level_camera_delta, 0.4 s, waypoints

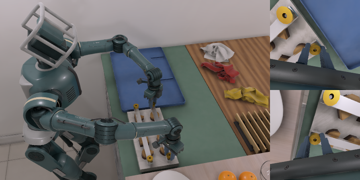R 167 1154 797, 0 100 0, -66 0 75, 27. L 103 1155 1136, 0 100 0, 63 0 78, 27. Base. Camera 1239, 0 68 73, 100 0 0

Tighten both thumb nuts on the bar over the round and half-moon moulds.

R500499500500500500510 L501499500499499500515 B500500500
